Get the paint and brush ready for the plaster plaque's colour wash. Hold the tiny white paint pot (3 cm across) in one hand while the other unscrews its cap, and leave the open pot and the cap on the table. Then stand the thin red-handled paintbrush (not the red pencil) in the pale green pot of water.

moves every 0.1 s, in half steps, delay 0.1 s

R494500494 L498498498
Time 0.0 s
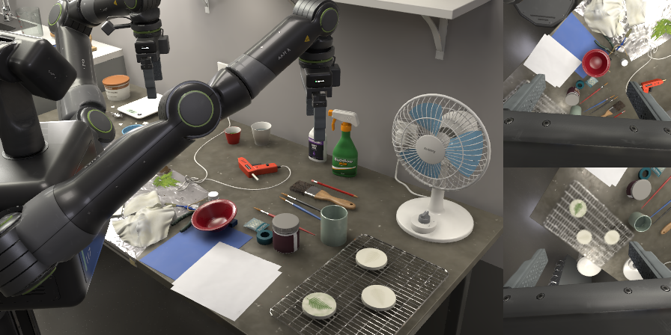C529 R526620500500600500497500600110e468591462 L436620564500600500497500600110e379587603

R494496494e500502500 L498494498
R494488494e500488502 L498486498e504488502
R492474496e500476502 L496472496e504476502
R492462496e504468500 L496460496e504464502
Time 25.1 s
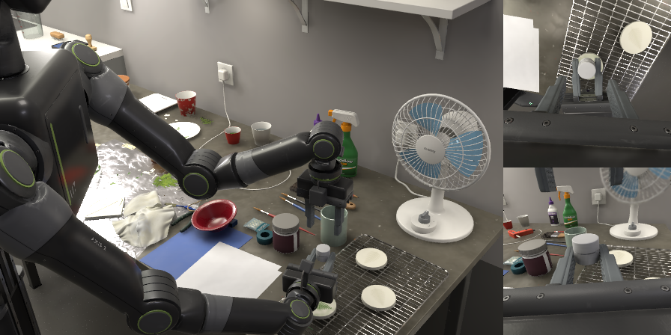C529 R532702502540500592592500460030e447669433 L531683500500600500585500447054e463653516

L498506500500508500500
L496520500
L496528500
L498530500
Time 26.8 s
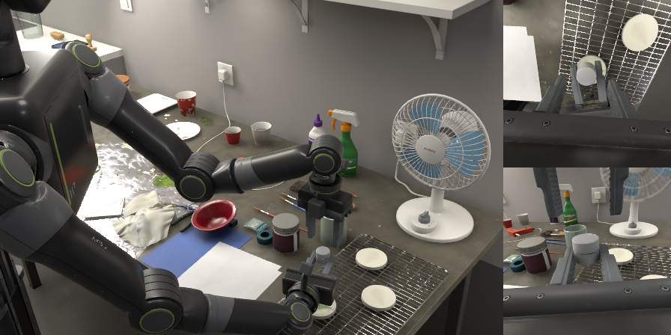C529 R532703502540501592592500460030e447669433 L531692500499600500580500440051e461655515

L496534498500500498494
L496530500
L498520500
L498510500
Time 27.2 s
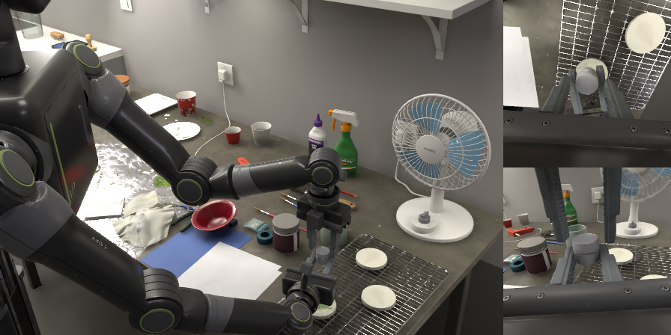C529 R532703502540501592592500460030e447669433 L530699499500600500580500440045e460657515

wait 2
L496498500500500500460
L496498500500500500460
L498498500500500500460
hold
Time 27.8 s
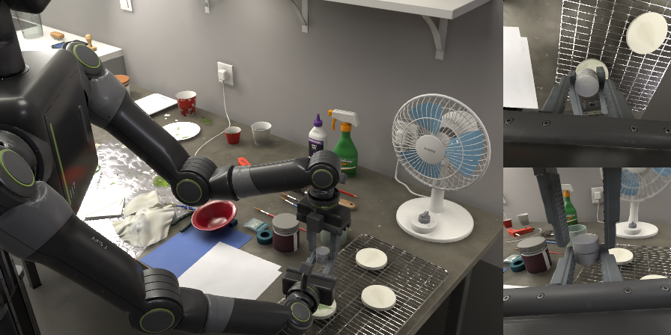C529 R532703502540501592592500460030e447669433 L530700499500600500580500440043e459657515

L498498500500500500464
hold
hold
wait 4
L498496500500482500500
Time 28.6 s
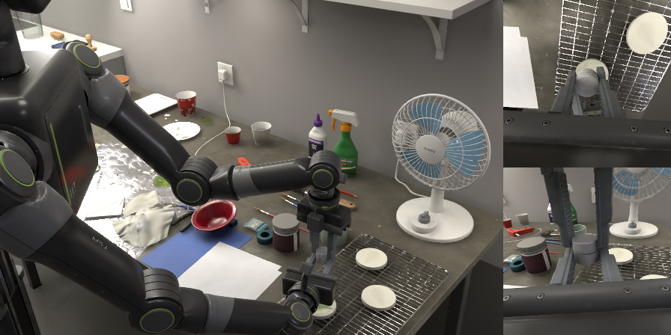C529 R532703502540501592592500460030e447669433 L530700499500600500580500440031e460657515

L498496500500460500500
L498498500500432498500
L498498500500408498500
L498498500500398500500
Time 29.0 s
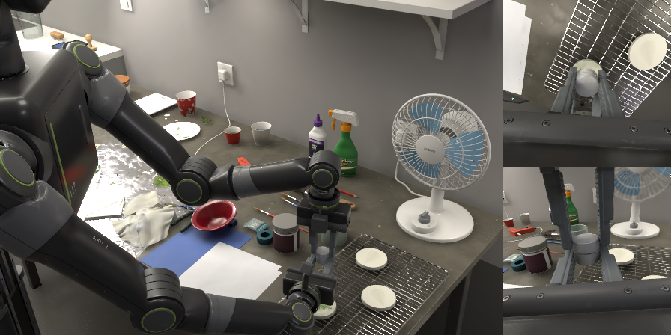C529 R532703502539501592592500461030e448669433 L530700499500600500599500483031e459657515

L498496500500398500500
L498496500500398498500
L498498500500398498500
L498498500500398500500
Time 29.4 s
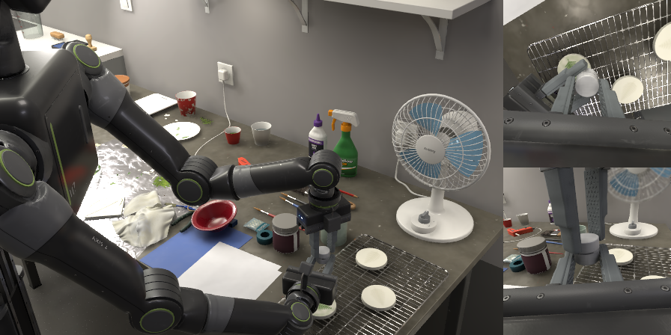C529 R532703502540500592592499460030e447669433 L530699499499600500587500550031e460657515

L498498500500398500500
L498498500500398498500
L498498500500398498500
L498498500502400498500
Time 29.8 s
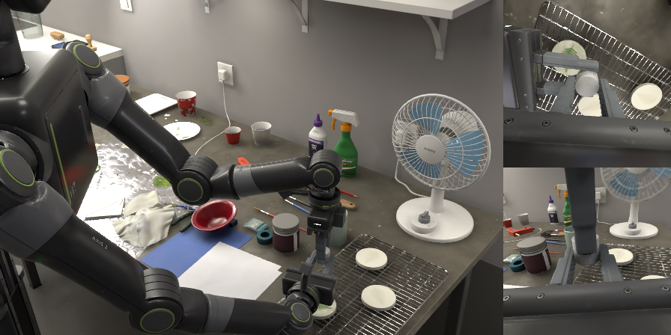C529 R532703502540500592592499460030e447669433 L530699499499600500517501599031e460657516

L498498500502398498500
L498498500500398498500
L498498500500398498500
L498498500500398498500
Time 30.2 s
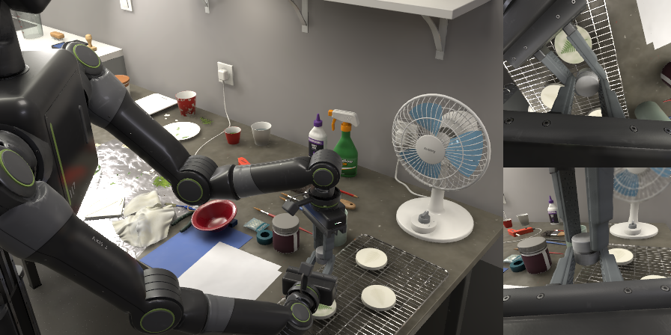C529 R532703502540500592592500460030e447669433 L530699499499600500450500587031e460657515

L498498500500400498500
L498498500500400500500
L498498500500398500500
L498498500502398498500
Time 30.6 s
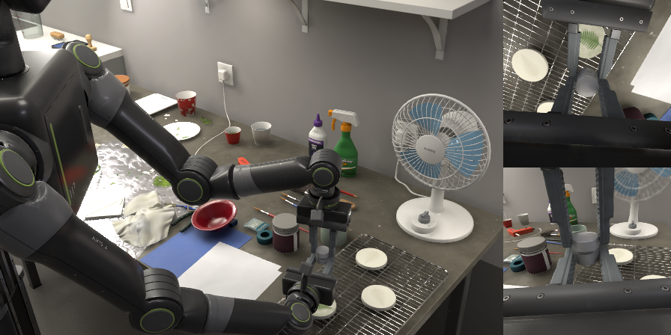C529 R532703502540501592592500460030e447669433 L530699499499600499402499517031e460657516

R496496500 L498498500502398498500
L498498500500398498500
L498498500500398498500
L498498500500398498500
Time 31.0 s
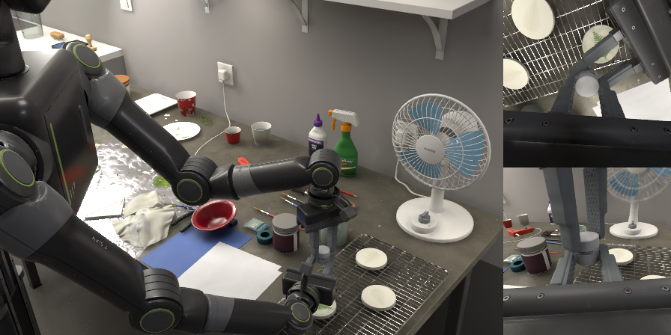C529 R532703502540500592592500460030e447669433 L530699499500600499413499451031e460657515

L498498500500406498512
L498498500500442500500
hold
hold
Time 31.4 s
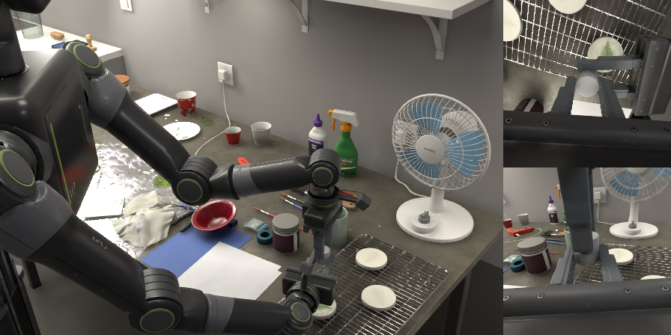C529 R532703502540501592592500460030e447669433 L530699499500600499452499412042e460657516

L498500500502500498500
hold
L496498500500504500500
L496498500500518500500
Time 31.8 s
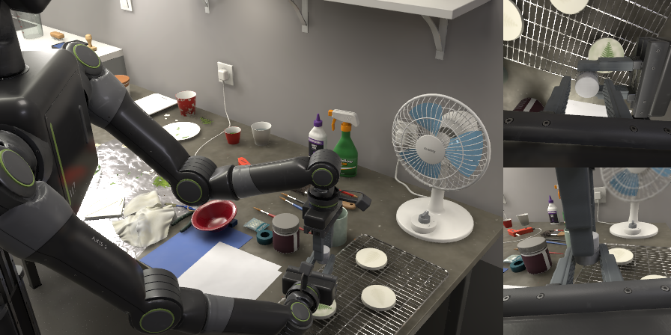C529 R532703502540501592592500460030e447669433 L530699499500600500451500413043e460657515

L498498500500536500500
L498498500500562500500
L498498500500586500500
L496498500500596500500
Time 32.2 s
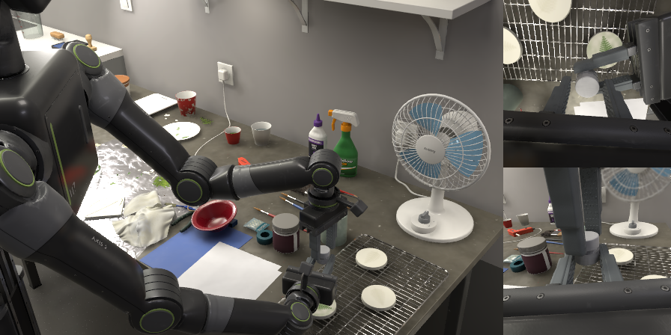C529 R532703502540501592592500460030e447669433 L530699499500600500417500444043e460657515

L496498500500598500500
L498498500500598500500
L498498500498598500500
L498498500498598500500
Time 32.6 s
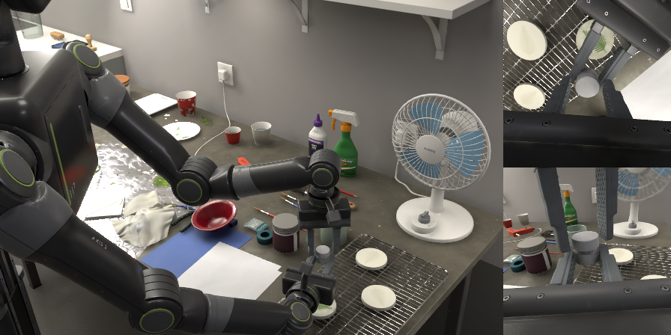C529 R532703502540501592592500460030e447669433 L530699499500600499401500516043e460657515

L496498500500598500500
L496498500500598500500
L498498500500590500500
L498498500500554500500
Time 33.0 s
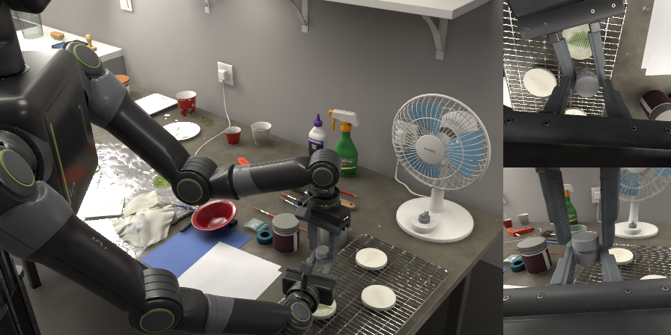C529 R532703502540501592592500460030e447669433 L530699499499600499437500578043e460657516

L498498500500518498500
hold
L496498500500500500460
L496498500500500500460
L498498500500500500460
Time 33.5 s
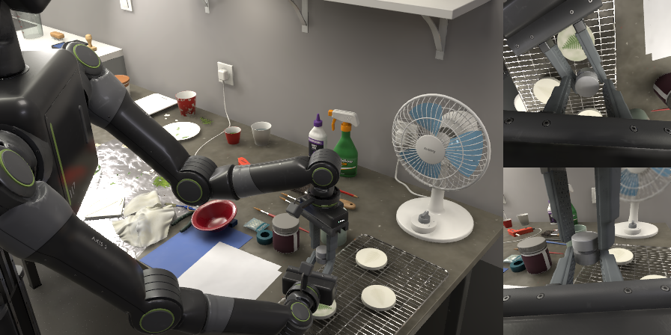C529 R532703502540501592592500460030e447669433 L530699499500600499444500583043e460657515

hold
L498498500500500500460
hold
L496498500500496500500
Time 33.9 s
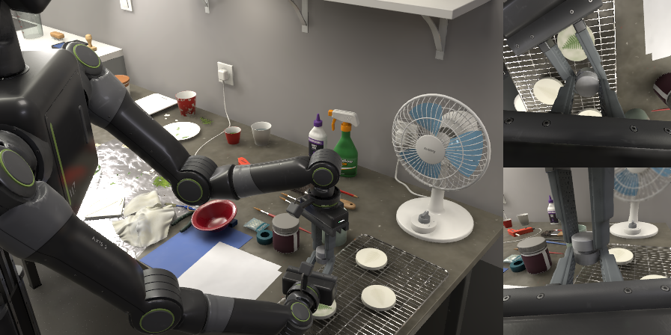C529 R532703502540501592592500460030e447669433 L530699499500600499444500583031e460657515

L496498500500482500500
L498498500500464500500
L498498498500438500500
L498496500500414500500
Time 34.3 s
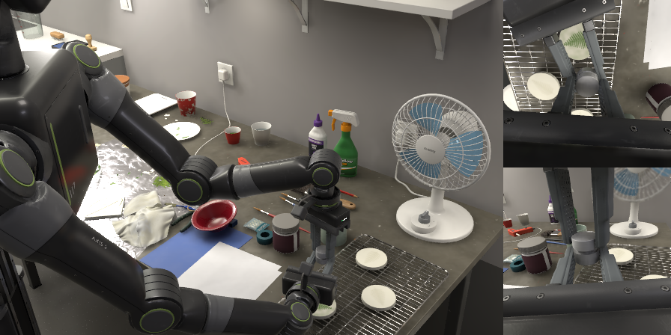C529 R532703502540501592592500460030e447669433 L530699499500600500428500569030e460657516

L496496500500404500500
L496498500500402500500
L498498498500402500500
L498498498500402500500
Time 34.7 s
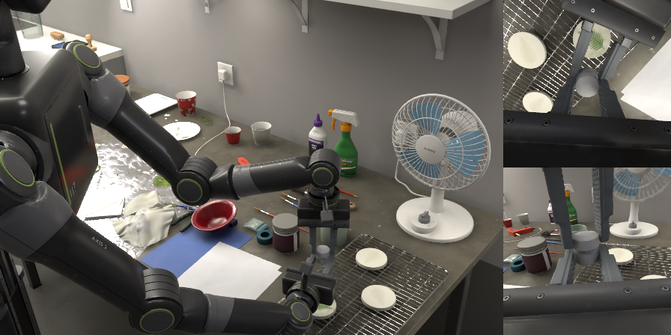C529 R532703502540501592592500460030e447669433 L530699499500600500400500503030e460657515

L498496500500402498500
L498496500500402498500
L498498500500402498500
L498498500500410500500
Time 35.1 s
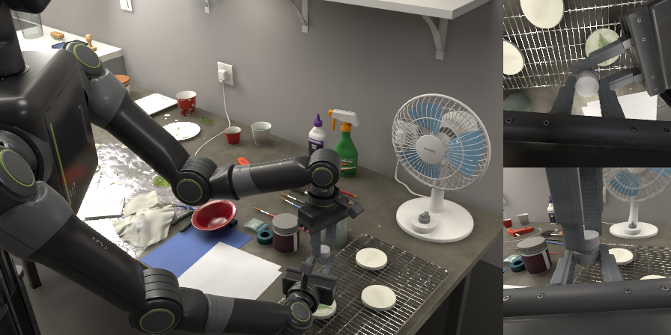C529 R532703502540501592592500460030e447669433 L530699499500600500432500427030e460657515

L498492500500444500500
L498488500
hold
L496496500
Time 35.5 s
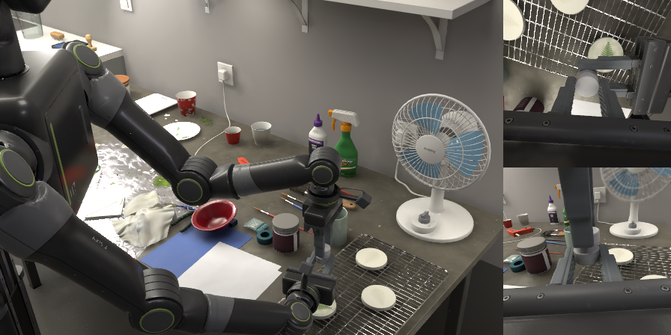C529 R532703502540501592592500460030e447669433 L530697499500600500452500412030e460657515

hold
hold
L496486506500502500500
L492474516500506500500
L487478534500516500500
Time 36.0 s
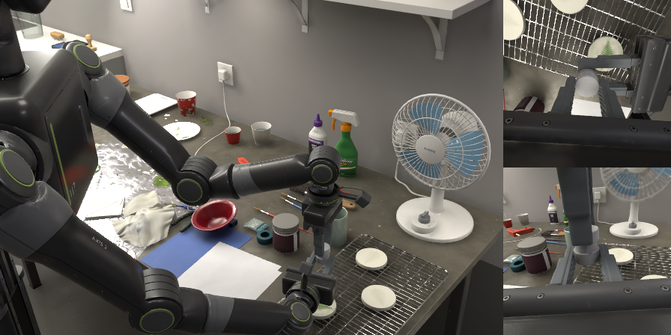C529 R532703502540501592592500460030e447669433 L530695500500600500450500413030e460657516

L481492552500526500500
L478502559500532500500
L478508557500536500500
L481514550500536500500
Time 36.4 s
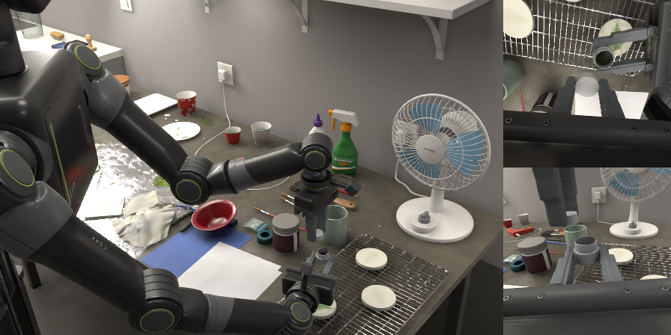C529 R532703502540501592592500460030e447669433 L527694510501600500436500423030e457660522

L485518542500536500500
L487520536500536500500
L485522534500536500500
L485524532500536500500
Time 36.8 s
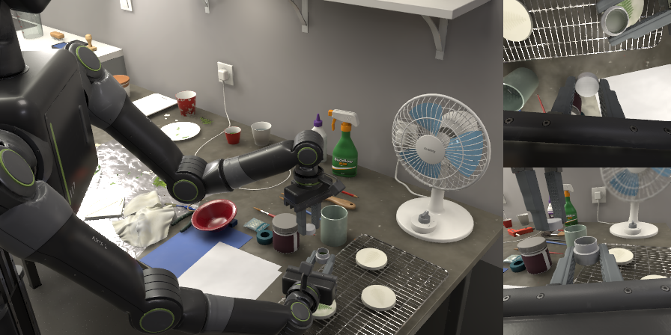C529 R532703502540501592592500460030e447669433 L524698520500600500417500444030e454664529

L487526532502536500500
L489532530500536500500
L489538528500534500500
L489548522500534500500
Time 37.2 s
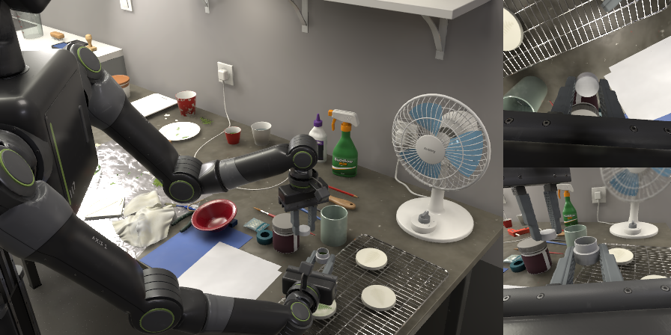C529 R532703502540501592592500460030e447669433 L521705527500600500405500470030e450667534

L492560516500536500500
L494576510500536500500
L496586504500534498500
L498578500500526498500
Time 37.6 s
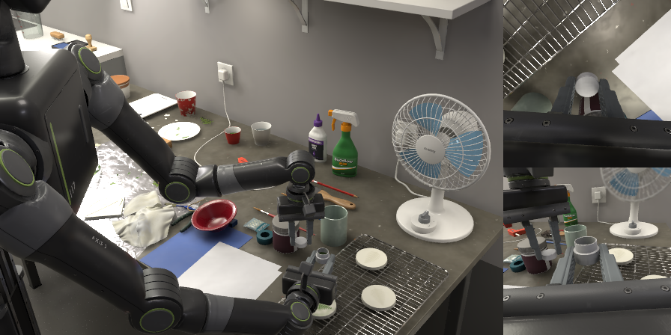C529 R532703503540501592592500460030e447669433 L520721531499600499400499500030e447669536

L498560498502518500500
L498540498500510500500
L498524498500504498510
L498510498
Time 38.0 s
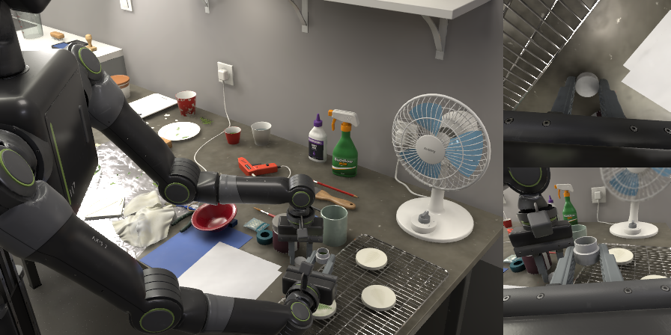C529 R532703502540501592592500460030e447669433 L520734531499600500401499512030e447669535

hold
hold
hold
hold
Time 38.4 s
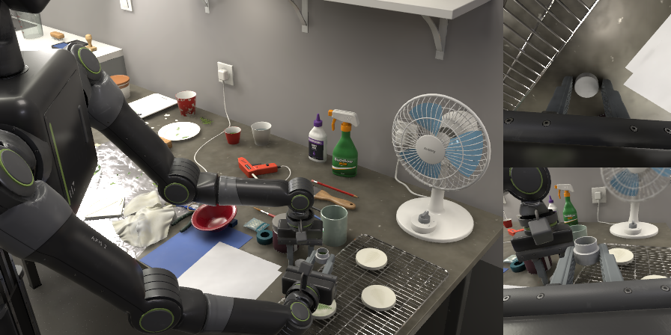C529 R532703503540501592592500460030e447669433 L520735531500600500401500512040e447669535

hold
hold
hold
hold
L498482500500496500500
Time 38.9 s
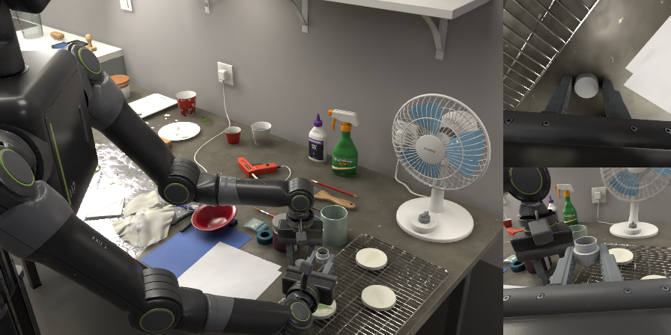C529 R532703502540501592592500460030e447669433 L520735531500600500401500512040e447669535

L498462500500492500500
L498440500500490500500
L498422498500486500500
L498408494500480500500
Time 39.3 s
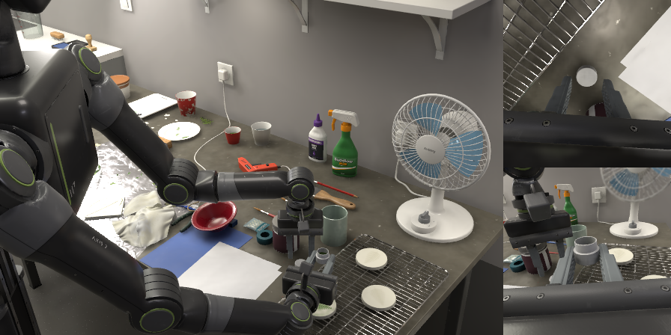C529 R532703503540501592592500460030e447669433 L520725531500600500400500506040e446669535

L502400486500478500500
L509402468500474500500
L515412448500468502500
L520426430500466502500
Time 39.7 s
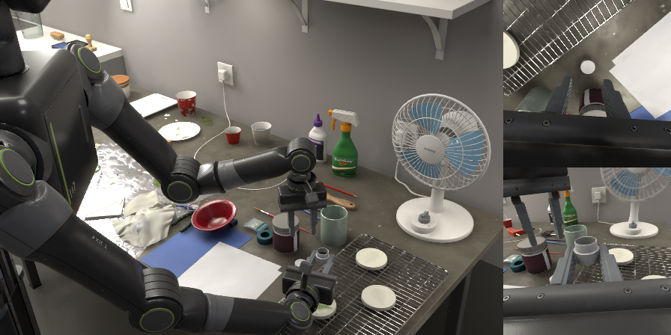C529 R532703503540501592592500460030e447669433 L522704526500600500401500486040e449667534

L524440421500468500500
L526460411500472500500
L526480411500478500500
L520506428500486500500
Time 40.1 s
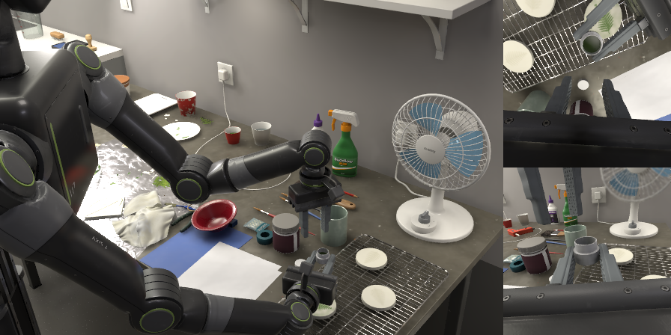C529 R532703502540501592592500460030e447669433 L528693506500600500407500462040e459658519

L511528452500492500500
L505534478
L500528494500498498500
L498516500
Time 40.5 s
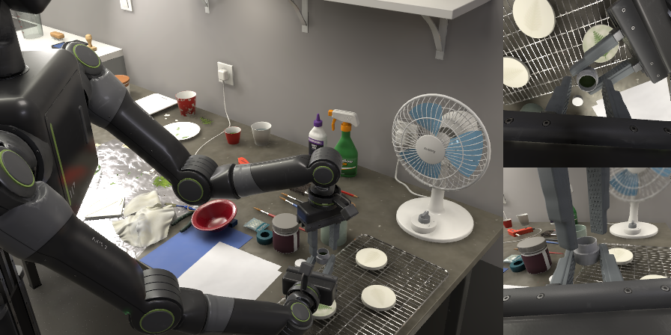C529 R532703502540501592592500460030e447669433 L530699499500600500409500458040e460657515

hold
hold
L496498502500500500495
hold
hold
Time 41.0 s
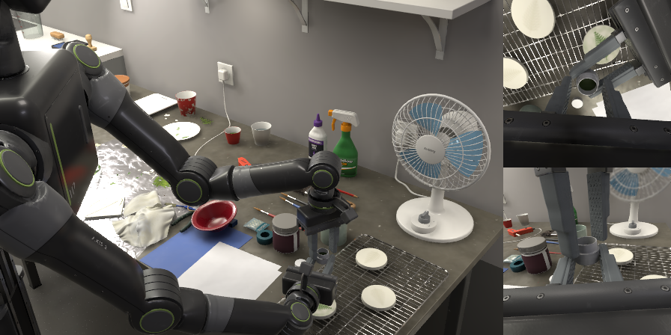C529 R532703502540501592592500460030e447669433 L530700499500600500409500458040e459657515

hold
L498498500500500500495
hold
L498498498500500500495
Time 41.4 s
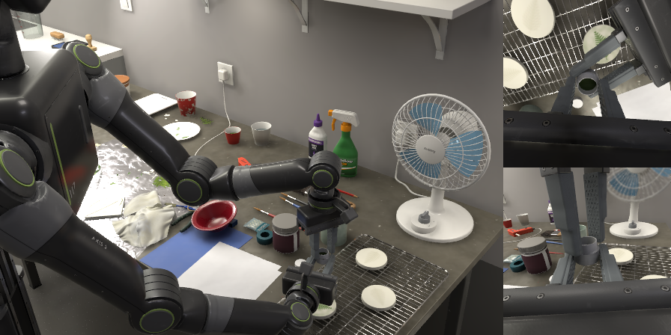C529 R532703502540501592592500460030e447669433 L530700500500600500409500458030e460657515

hold
L498498500500502500495
hold
hold
